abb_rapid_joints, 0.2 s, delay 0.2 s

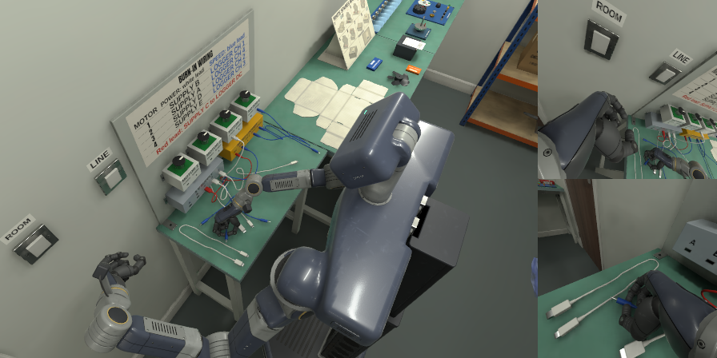R joints 40 28 -79 73 62 -45 -9, 452 13 6, -27 39 -88, 83 56 0, 0, tips 18 36 106, 19 56 108, 7 45 63, -10 43 56, -22 41 51. L joints 57 46 -20 92 74 -100 41, 496 314 371, 8 -87 -48, -94 -23 26, 11, tips 17 -28 106, 17 -66 108, 7 -43 74, -10 -40 66, -21 -39 60. Torso joints 666. Base. Camera 30 464 1216, 28 -51 -81, -86 -51 2
T_ROB_R: MoveAbsJ [39.9,27.8,-79.4,72.6,62.0,-44.7,-9.0], vmax, fine, tool0;
T_ROB_R: g_MoveTo 0.0;
T_ROB_R: Set_thumb [17.9,36.0,105.9];
T_ROB_R: Set_index [18.8,56.0,108.1];
T_ROB_R: Set_middle [6.6,44.9,62.5];
T_ROB_R: Set_ring [-10.0,43.1,55.7];
T_ROB_R: Set_little [-21.8,41.5,50.7];
T_ROB_L: MoveAbsJ [57.1,46.0,-20.0,92.2,73.5,-99.8,41.4], vmax, fine, tool0;
T_ROB_L: g_MoveTo 11.0;
T_ROB_L: Set_thumb [17.4,-28.2,106.2];
T_ROB_L: Set_index [17.4,-65.7,107.6];
T_ROB_L: Set_middle [6.7,-42.9,74.0];
T_ROB_L: Set_ring [-9.9,-40.3,65.8];
T_ROB_L: Set_little [-21.3,-38.8,59.7];
Set_torso [666.3];
Set_base [0.0,0.0,0.0];

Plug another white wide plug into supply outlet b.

T_ROB_R: MoveAbsJ [39.5,27.4,-79.2,71.2,62.7,-43.8,-10.4], vmax, fine, tool0;
T_ROB_R: Set_thumb [18.0,41.2,102.8];
T_ROB_R: Set_index [20.0,50.1,104.8];
T_ROB_R: Set_middle [6.6,44.6,63.2];
T_ROB_R: Set_ring [-10.2,43.4,55.6];
T_ROB_R: Set_little [-21.3,41.1,51.3];
T_ROB_L: g_MoveTo 11.1;
T_ROB_L: Set_thumb [17.2,-27.9,106.2];
T_ROB_L: Set_index [17.3,-65.5,107.6];
T_ROB_L: Set_middle [6.6,-42.9,74.2];
T_ROB_L: Set_ring [-10.0,-40.2,65.7];
T_ROB_L: Set_little [-21.0,-38.8,59.8];
Set_base [0.0,-0.2,0.0];
